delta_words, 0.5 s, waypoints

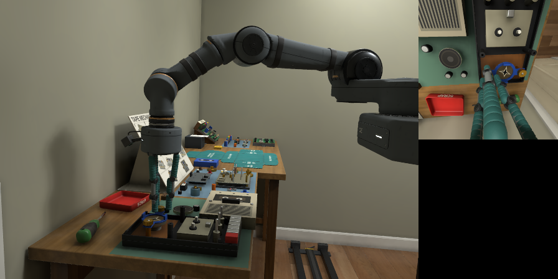R -117 284 853, -1 100 0, 54 0 -84, 28. Base. Camera 350, 0 13 99, 100 -3 0

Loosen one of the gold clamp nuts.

R down 1 ccw 20 close 16 B500500500
